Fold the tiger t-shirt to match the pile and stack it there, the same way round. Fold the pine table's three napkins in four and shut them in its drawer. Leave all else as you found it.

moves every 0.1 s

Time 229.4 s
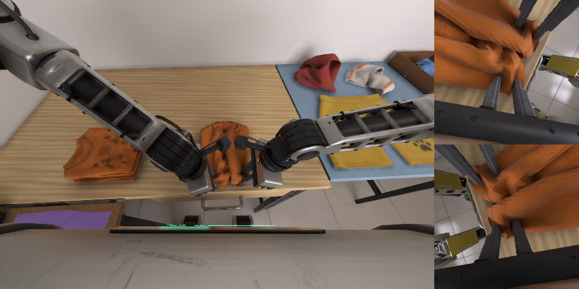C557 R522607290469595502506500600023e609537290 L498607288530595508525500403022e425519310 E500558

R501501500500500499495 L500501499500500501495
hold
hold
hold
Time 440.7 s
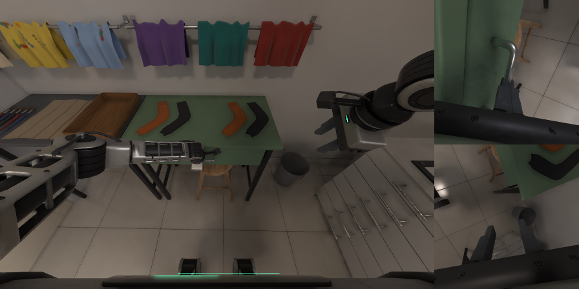C549 R571574318499594535511466593041e629528255 L482652353501591541498541409000e427564299 E500550

L500500498
hold
hold
hold
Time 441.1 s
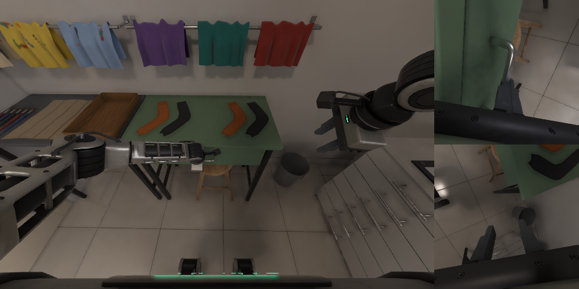C549 R571574318499594535511466593041e629528255 L482652352501591541498541409000e427564299 E500550

L500500501500500500513
L500500501500500500526
L500500501
L500499501
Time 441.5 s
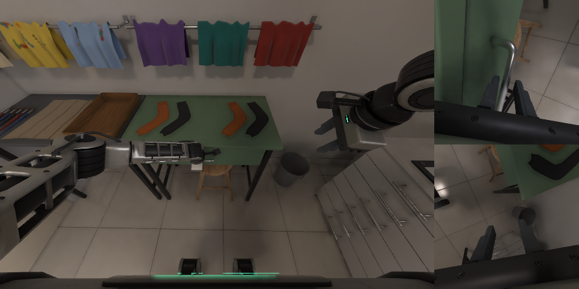C549 R571574318499594535511466593041e629528255 L481652352501591541498541409026e427565299 E500550

L500495498
L500489495
L500481492
L500476490e487485503
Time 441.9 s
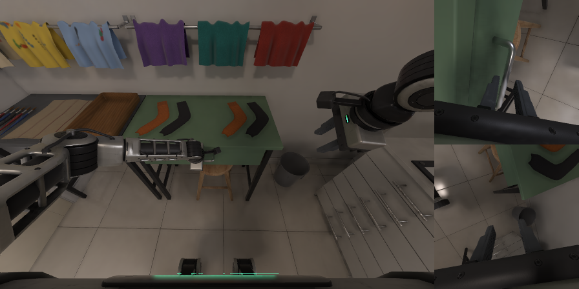C549 R571574318499594535511466593041e629528255 L482646350501591541498541409026e424562299 E500550

L500474489
L499475488499499500500
R500501500499503501500 L497477488498497499500
R500502500499505501500 L496479489498494498503
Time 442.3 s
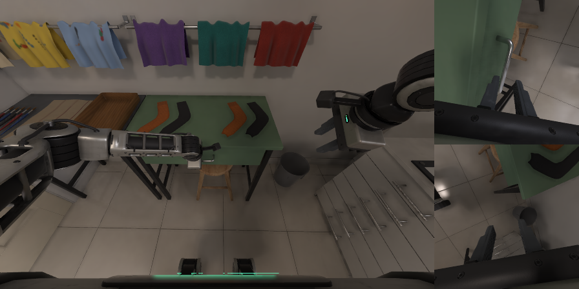C549 R571575318499594534514467593041e629528255 L481635345501592540502540408026e419556300 E500550

R500504500499506501500 L493481490498493498500
R500506500499506502500 L491481490498493498503
R500507500498506502500 L488481488497493498500
R500509500498506502500 L486481488497493498500
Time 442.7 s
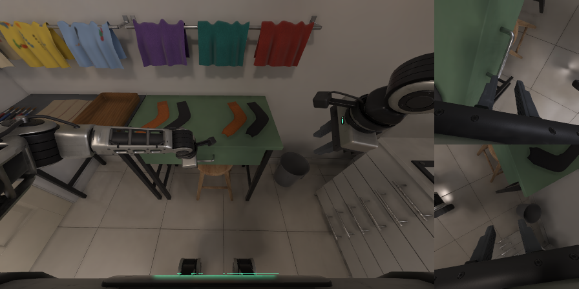C549 R571577318500595532523469592041e629529256 L476626340500593537513536408030e412553298 E500550

R499511500499506502500 L483481489498492497500
R499512500499506501500 L480482488498492497503
R499513500499506501500 L478483487497493498500
R500515501499506502500 L476482487497493498500e477486487
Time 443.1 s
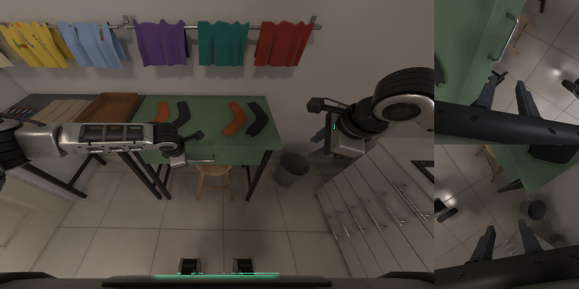C549 R571583318500595531532471590041e628530258 L467618334500594533525532409033e403549294 E500550

R500516501499506502500 L474482487497493497500e475485484
R499517500499506502500 L472483487498493497503
R498518500498506502500 L469483487498493498500
R499519501498506501500 L467483487497493498500
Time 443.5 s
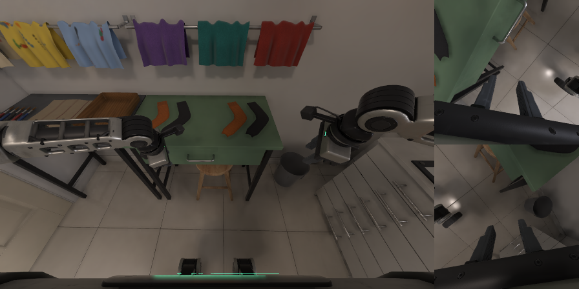C549 R570591318500596528541474587041e628532259 L454610329500595530536528411036e391543285 E500550

R499520501499506501500 L466484486497493498500
R499521500499506502500 L465484486497493498503
R500521500499506502500 L463484486498493498500
R500520501499506501500 L464486487498493498500
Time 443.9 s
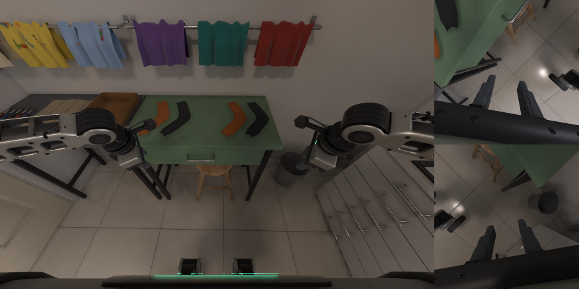C549 R570600318501596526550477583041e627535261 L439603322500596527546524414039e380537271 E500550

R499513500 L477491492
L492497498499499499500
hold
hold
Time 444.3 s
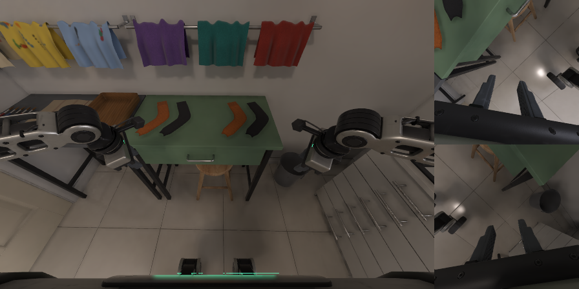C549 R570602318501597526551477583041e627536262 L435602321501597526548522415039e377536264 E500550

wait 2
R500500501
hold
R500499501
hold
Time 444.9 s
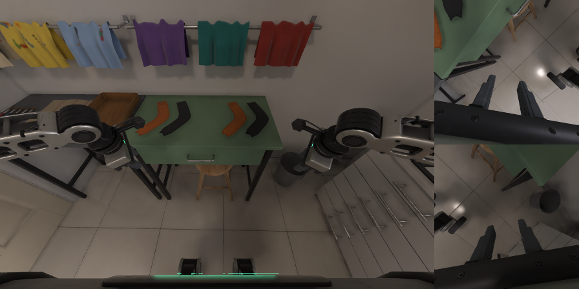C549 R570602319501597526551477583041e627536262 L435602321501597526548522415039e377536265 E500550

hold
hold
E500492
E500469
E500441
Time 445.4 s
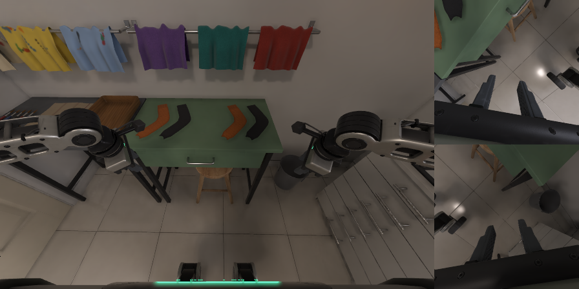C547 R570602318501597526551477583041e626536262 L435602321501597526548522415039e377536264 E500548

E500422
E500424
E500447
hold
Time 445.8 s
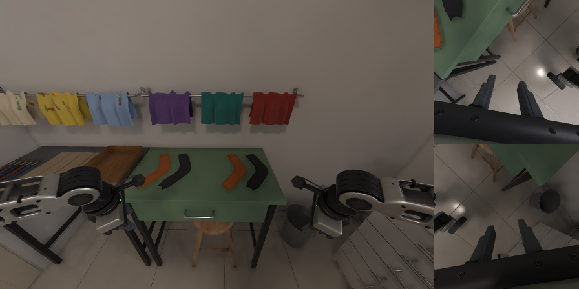C529 R570608315501597526551477583041e626542259 L435608318501597526548522415039e377542261 E500530

hold
hold
hold
hold
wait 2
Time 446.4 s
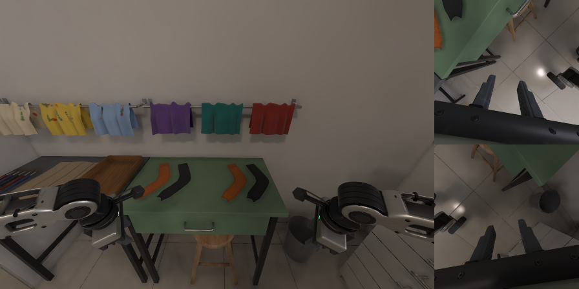C527 R570609315501597526551477583041e626543259 L435609317501597526548522415039e377543261 E500528

B492500500
B478500500
B462500499
B452500499
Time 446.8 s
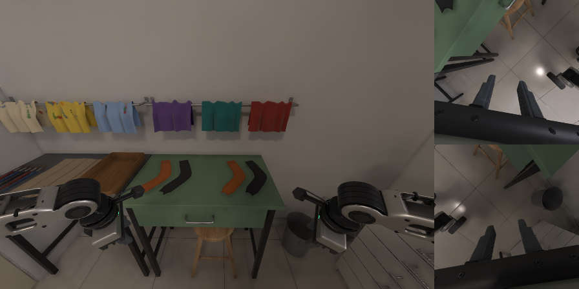C527 R570609315501597526551477583041e626543261 L435609317501597526548522415039e377543263 E500528

B448500499
B453500499
B464500499
L500501501 B481500500
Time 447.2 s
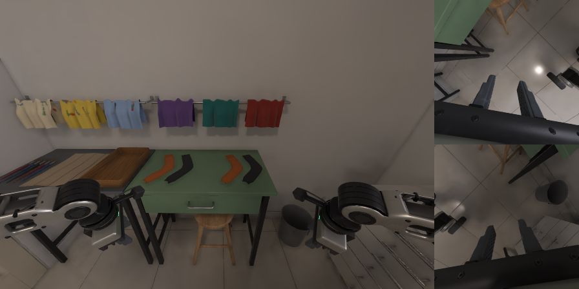C527 R570609315501596527551477583041e626543261 L435609318501597526548522415039e377543263 E500528

hold
B502500504
B502500509
R500500499 B500500513
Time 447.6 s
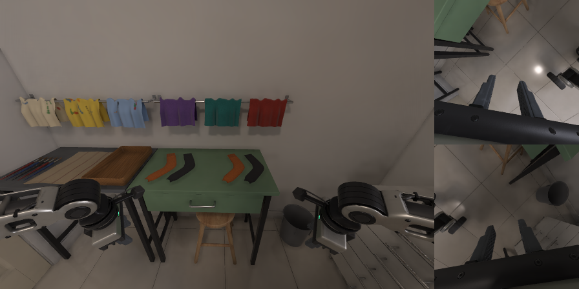C527 R570609315501597526551477583041e627543258 L435609317501597526548522415039e377543261 E500528

B499500517
B499500522
B500500526
B500500530
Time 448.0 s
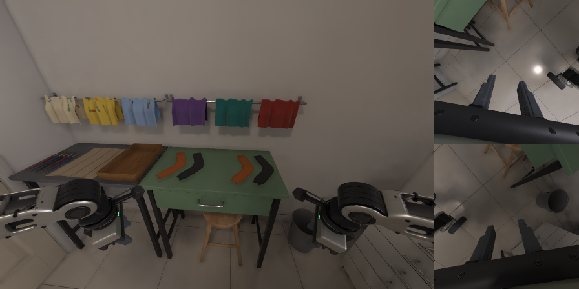C527 R570609315501597526551477583041e627543257 L435609317501597526548522415039e378543262 E500528

R499500501 L500500499500499500500 B500500534
B500500539
L499500500 B500500543
B500500546
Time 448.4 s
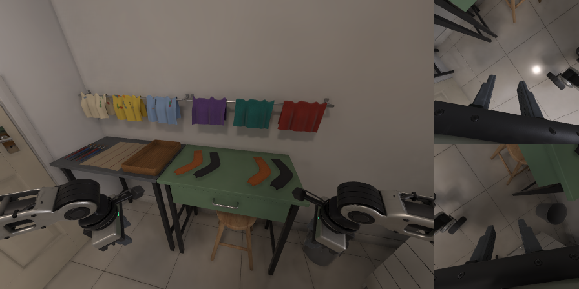C527 R569609315501597526551477583041e627543257 L434609317501597526549522416039e378543263 E500528

B500500550
B500500554
B500500557
B500500560
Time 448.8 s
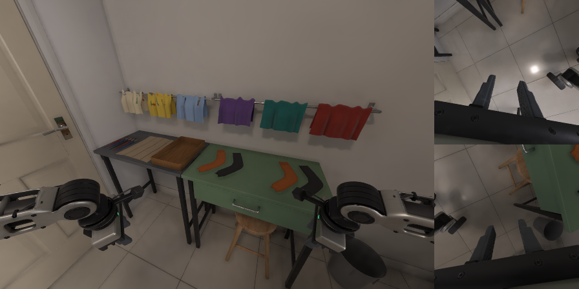C527 R569609315501597526551477583041e627543256 L434609317501597526549522416039e378543263 E500528

B500500563
B500500566
B500500569
L499500499 B500500572
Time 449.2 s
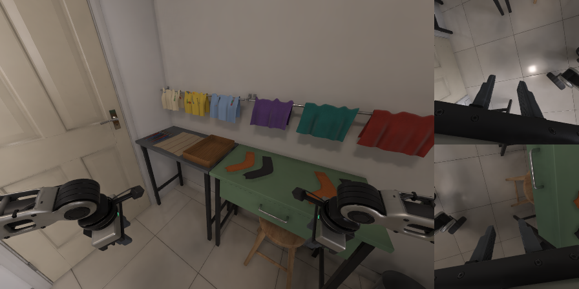C527 R569609315501597526551477583041e627543256 L434609317501597526549522416039e378543264 E500528

B500500575
B500500577
R499500500 B500500578
B500500580
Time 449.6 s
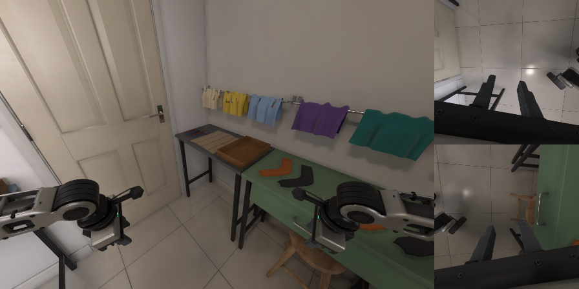C527 R569609315501597526551477583041e627543255 L434609317501597526549522416039e378543264 E500528

B500500582
B500500583
B500500584
B500500585
